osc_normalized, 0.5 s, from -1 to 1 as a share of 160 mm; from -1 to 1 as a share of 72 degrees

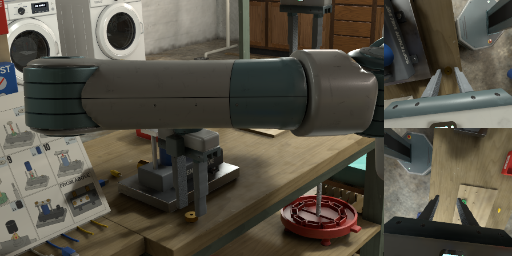R 508 -288 239, 0 0 -100, 100 -1 0, 56. L 442 243 35, 0 0 -100, -100 5 0, 43. Base. Camera -237 949 538, 65 -69 -32, -74 -68 -4

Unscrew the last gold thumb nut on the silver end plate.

[0.000, 0.000, 0.000, 0.000, 0.000, 0.000, 0.12, 0.219, -0.219, 0.597, -0.001, -0.001, -0.665, 0.28, 0.000, 0.000, 0.000]
